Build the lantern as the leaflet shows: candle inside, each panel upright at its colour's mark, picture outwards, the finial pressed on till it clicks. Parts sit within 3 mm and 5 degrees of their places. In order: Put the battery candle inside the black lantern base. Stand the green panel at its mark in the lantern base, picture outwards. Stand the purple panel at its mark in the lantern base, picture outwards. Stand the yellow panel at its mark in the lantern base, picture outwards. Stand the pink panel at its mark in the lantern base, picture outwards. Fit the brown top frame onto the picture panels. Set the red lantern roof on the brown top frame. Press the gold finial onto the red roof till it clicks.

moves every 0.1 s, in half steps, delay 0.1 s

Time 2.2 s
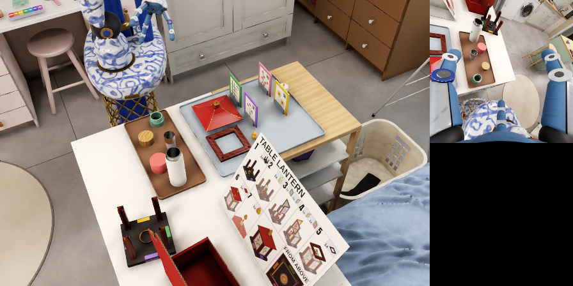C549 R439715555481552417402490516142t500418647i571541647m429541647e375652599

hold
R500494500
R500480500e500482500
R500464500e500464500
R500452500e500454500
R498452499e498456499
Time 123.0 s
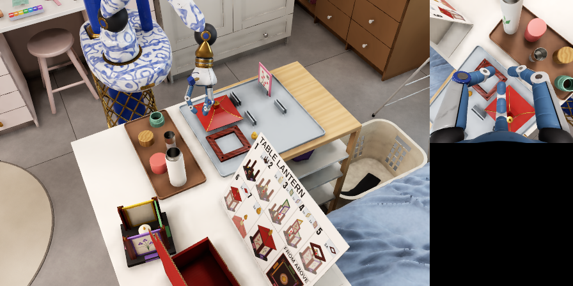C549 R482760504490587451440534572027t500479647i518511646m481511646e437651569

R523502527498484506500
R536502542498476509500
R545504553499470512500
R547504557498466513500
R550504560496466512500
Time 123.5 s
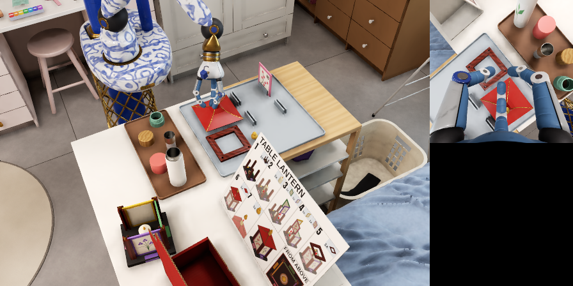C549 R491761513494586449425530559027t500479647i518511646m481511646e439651571

R550504560496466512500
R550504560496466512500
R552504561496464512500
R554504562494464511500
R552504564494466511500
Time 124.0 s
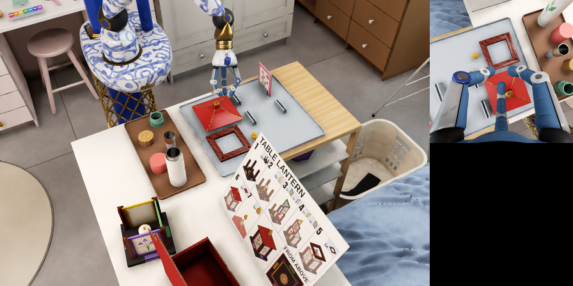C549 R505762529501583445407522530027t500479647i518511646m481511646e445653576

R554504565494466511500
R555502563493466510500
R556504566493466510500
R557504567492466511500
R559506568490464510500
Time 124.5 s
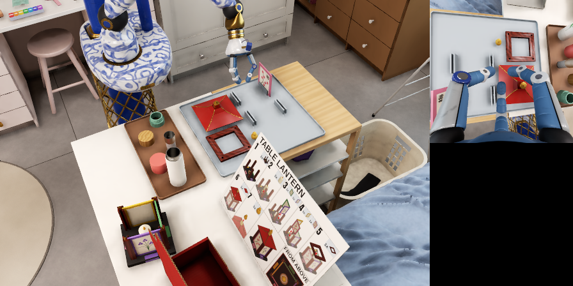C549 R520763547511580441401513499027t500479647i518511646m481511646e451656582

R561504572490464507500
R563504574490466507500
R561504572490468507500
R557504567491470506500
R544502552492476504500
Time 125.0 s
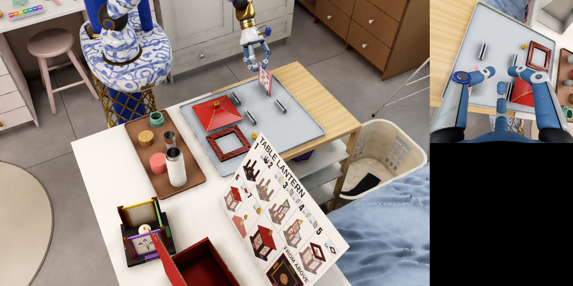C549 R536764565523576439405503468027t500479647i518511646m481511646e460663589

R530502537496482502500
R517502520497490500500
R507502510498494499500
R504500505
R502498501500498500500
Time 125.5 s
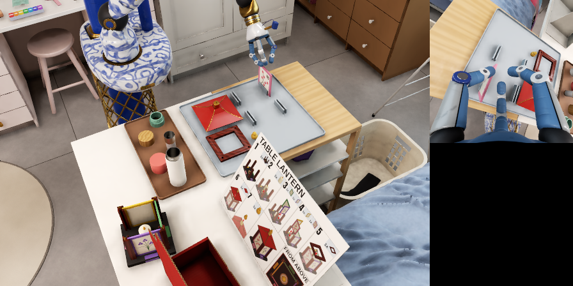C549 R543765573529574440410500457027t500479647i518511646m481511646e463666592

hold
R500500500
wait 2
R500516503
R501534506500502503500
R502550507
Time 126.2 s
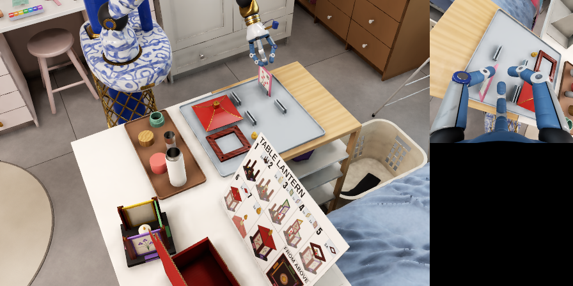C549 R543766573529574440410500456027t500479647i518511646m481511646e464667593

R502556504502500501500
R499548502
R498534499
R500516500
hold
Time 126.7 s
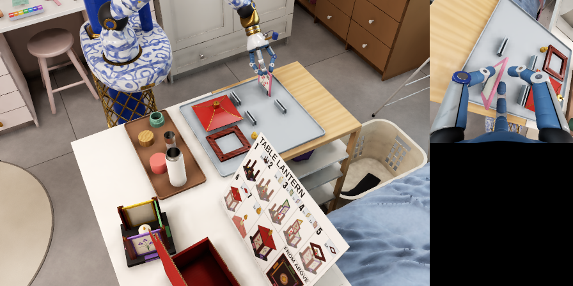C549 R543778574528575440410499457027t500479647i518511646m481511646e469674594

hold
Rt500503500i499499500m502499500
Rt500505500i497498500m504498500
hold
Rt500505500i497498500m504497500
Rt500505500i497498500m504497500
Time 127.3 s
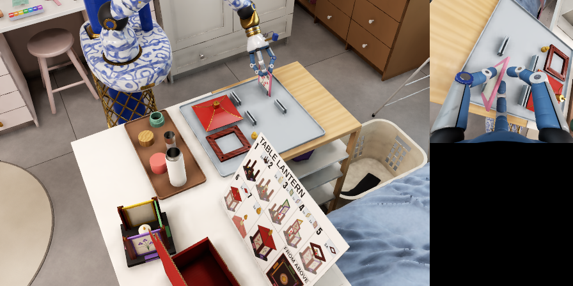C549 R543779574528575440410499457021t500483647i516510646m484510647e469674594

Rt500505500i497498500m504497500
Rt500505500i497498500m504498500
Rt500505500i496498500m505498500
Rt500500499i496498500m501500500
Rt500499499i496497500
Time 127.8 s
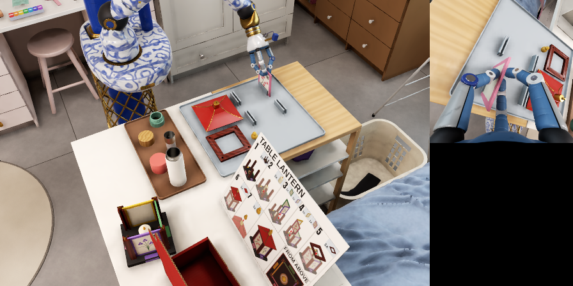C549 R543779574528575440410499457010t500489647i513508647m489507647e469674594

Ri496497500
Ri496497500
Rt500504498i496497497m505496497
Rt500511495i490493493m513492493
Rt500516491i484489487m519488487
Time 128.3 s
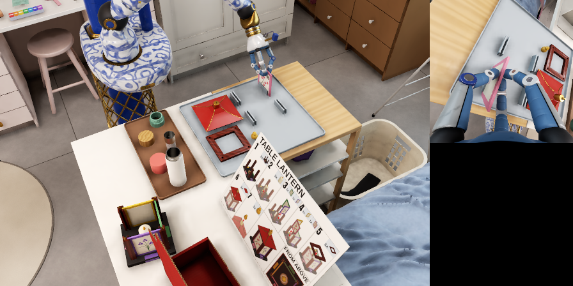C549 R543779574528575440410499457007t500487646i508506647m490507646e469674594

Rt500516491
Rt500516491m514490490
Ri486489490
Rm513490491
Ri487489490m513489491
hold
R498496499
R498476499
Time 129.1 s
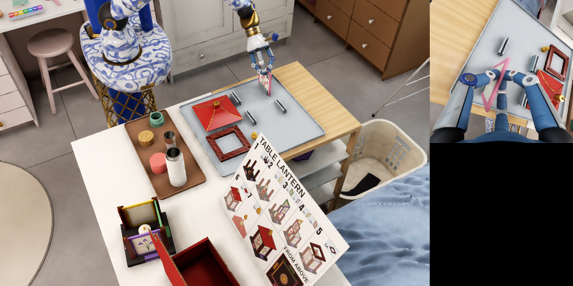C549 R543779574528575440410499457001t500489646i506505645m494505645e469674594

R498450499500502500500
R493422492502508497500i487488489m512488490
R486412482504516491500
R473434463510532480500t500515492i484490488m515490488
R463464445515548473500
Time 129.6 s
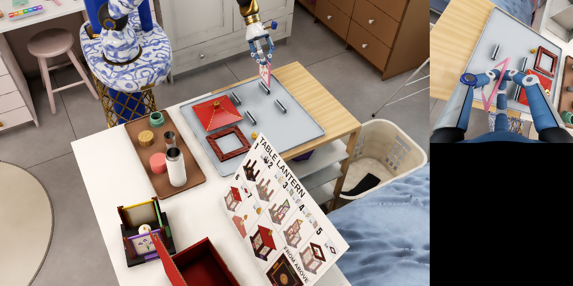C549 R541762571527575440407505464001t500489646i506504645m494504645e463666592

R459482437518554469500
R459488437517554467500m515490489
R458488436517556467500
R459490437518556469500e476480489
R459488437517556470500
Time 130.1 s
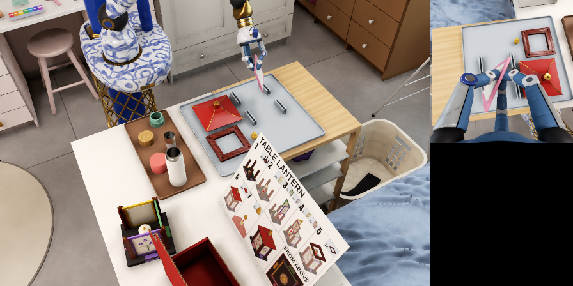C549 R530758555519578441408535515001t500489646i506505645m495505644e455658587

R460488440515554469500
R458488439515554469500
R458488439515554469500
R458488439514556468500
R460490440514556468500
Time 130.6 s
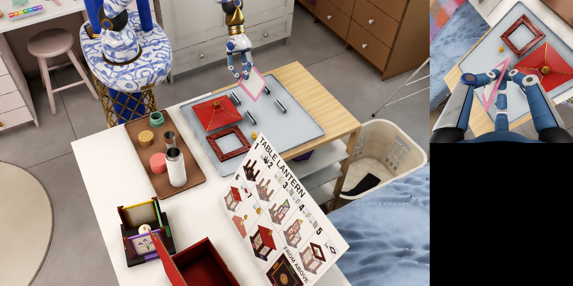C549 R519755539513582444441552562001t500489646i506505645m495505644e447653584

R461488439514554468500
R458488439512554467500
R460488440512556467500
R461490441511556468500
R461490441510556470500
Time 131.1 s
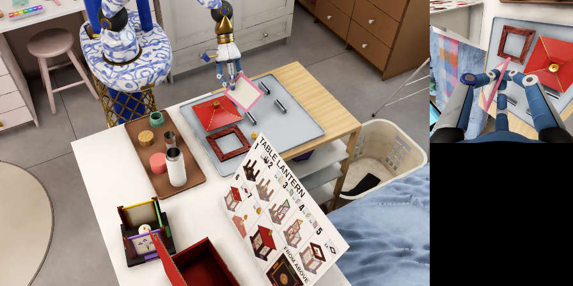C549 R508752523511585448496553585001t500489646i506505645m495505644e441649580

R460488443509556467500
R460488443509556467500
R461488441508556469500
R461490441508556469500
R461490441508556469500
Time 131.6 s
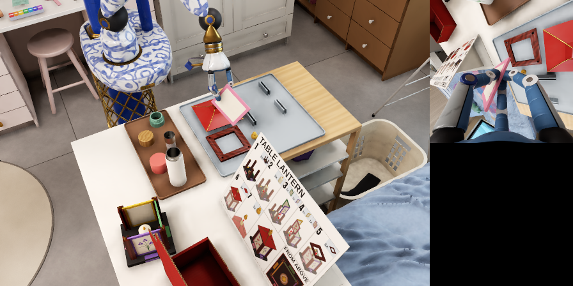C549 R498749507509586450553538575001t500489646i506505645m495505644e436648576

R460488443508556469500
R461488441507556468500
R461490441508554466500
R461490441508554466500
R458488442507556468500
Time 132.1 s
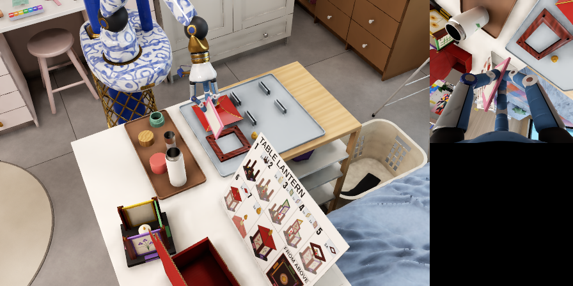C549 R487747492510587452591511539001t500489646i506505645m495505644e432647572

R462490444507552470500
R478494466504532481500
R491496488
hold
hold
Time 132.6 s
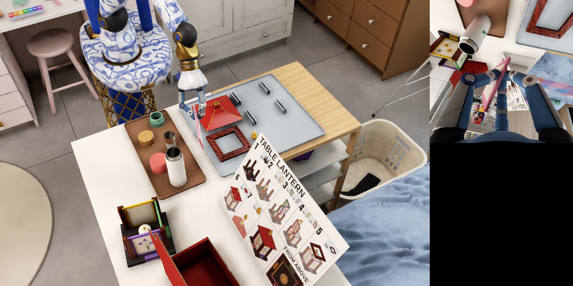C549 R481745483510587452599493509001t500489646i506505645m495505644e430648568

R483496475502522487500
R467492451506546472500
R458490439506554465500
R460488440506554465500
R460488440506556465500
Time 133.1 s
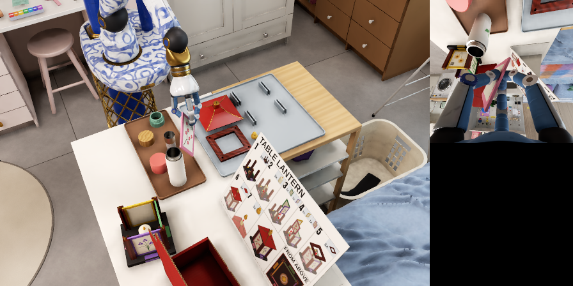C549 R474743473512587451594474478001t500489646i506505645m495505644e429648565

R460488440505556466500
R458488439503554465500
R460488440505554464500
R458488439505554464500
R459488437506554465500
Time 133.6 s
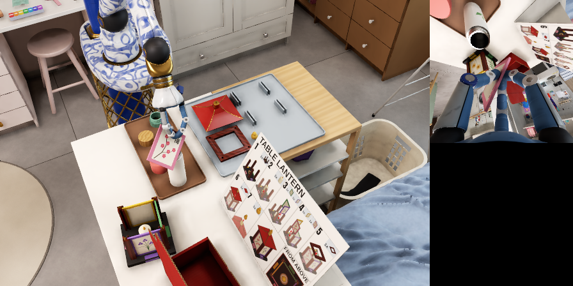C549 R463740457514585449559451435001t500489646i506505645m495505644e427651558

R458488439506554465500
R456488438506554462500
R458488436506552462500
R458488436506552462500
R456488435506552462500
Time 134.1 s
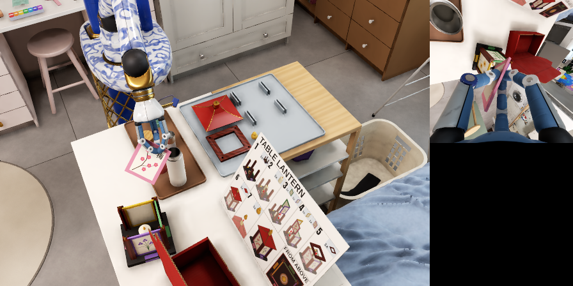C549 R451737440517583446502445416001t500489646i506505645m495505644e424655550

R456486435506552462500
R456488435504550461500
R456488435504550461500
R454488434504552461500
R454486434505552459500
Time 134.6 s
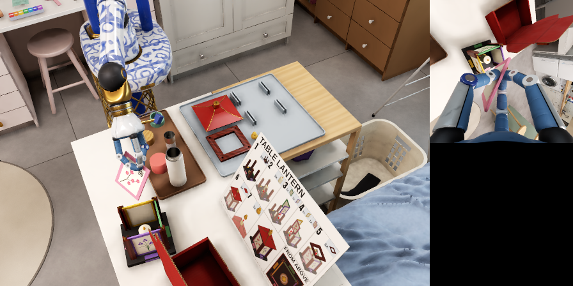C549 R439734423519579442445459427001t500489646i506505645m495505644e421662539

R457488434505550459500
R456488435504548461500
R458488439503546462500
R463488445502542467500
R474492458503532475500
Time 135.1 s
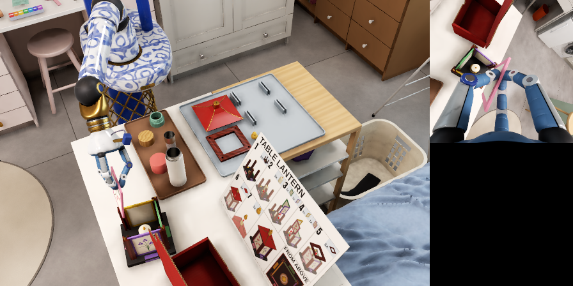C549 R428731406519575437409489459001t500489646i506505645m495505644e417674528

R485496474502520484500
R491496486499510492500
R494496495498504496500
hold
R500500500500502500500
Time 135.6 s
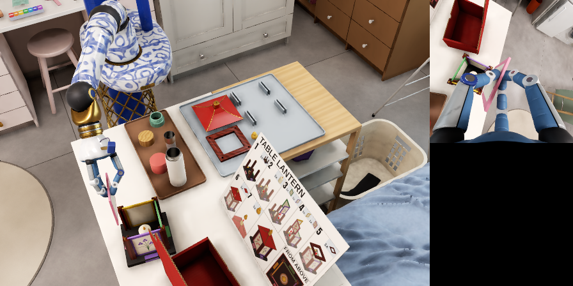C549 R424730400519574435404500472001t500489646i506505645m495505644e414681523

hold
hold
hold
R501518498498496496500
R504536498496494495500
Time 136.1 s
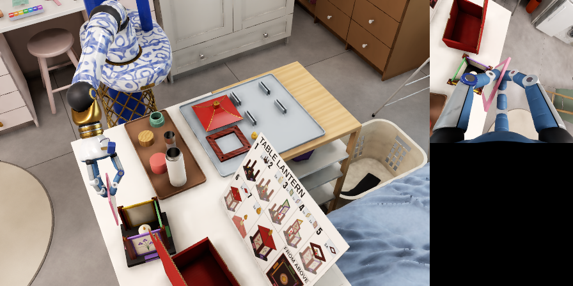C549 R424731400519574435404500472001t500489646i506505645m495505644e415681523

R503538500496494495500
R502528501496494495500
R502518501
R501510498500498497500
R503506500
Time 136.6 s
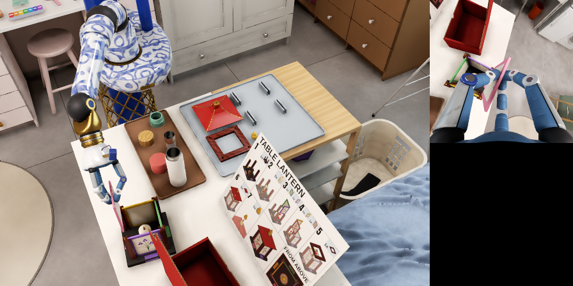C549 R425738400525571434405503468001t500489646i506505645m495505644e412681522

hold
R499500502
hold
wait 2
R499504502
R498508503
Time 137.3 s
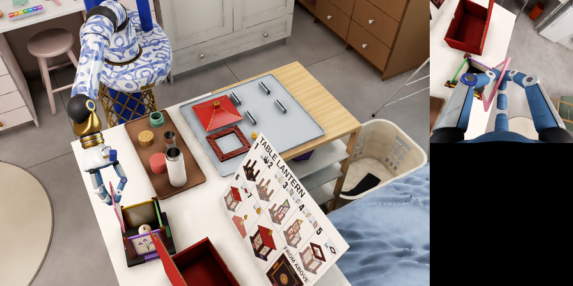C549 R425739400525571434405504468001t500489646i506505645m495505644e412681522

R498510503e506500502
R495510504
R498512503
R498510503
R498510503
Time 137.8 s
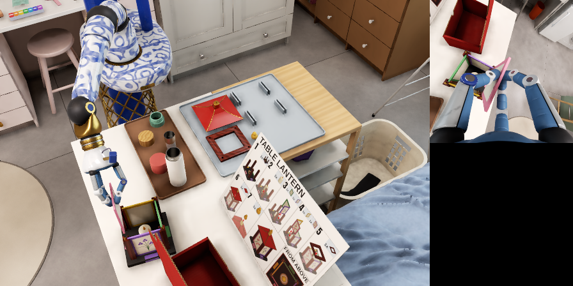C549 R424742401525571434405504468001t500489646i506505645m495505644e412681522

R498510503
R499510502
R499510502
R499510502
R498510499
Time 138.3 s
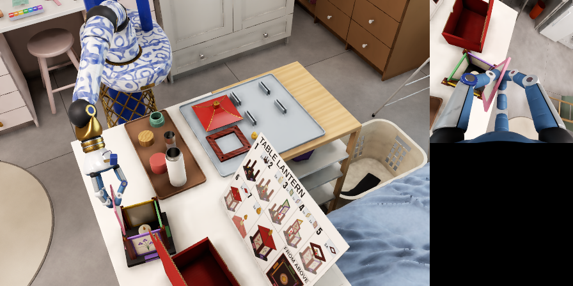C549 R424745401525571434405504468001t500489646i506505645m495505644e412681522

R498508499
R499506502
R499506504
R500506503
R500508500
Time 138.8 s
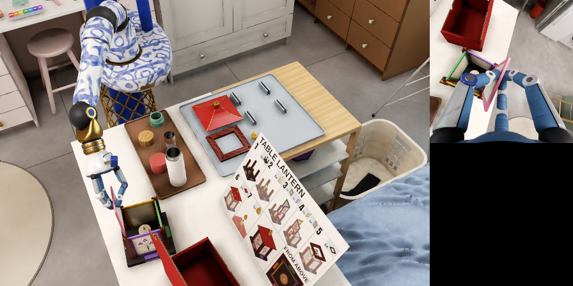C549 R424747402525571434405504468001t500489646i506505645m495505644e412681522

R500508500502500501500
R504508498503502502500
R505506496502502504500
R504508495504502505500
R502508497
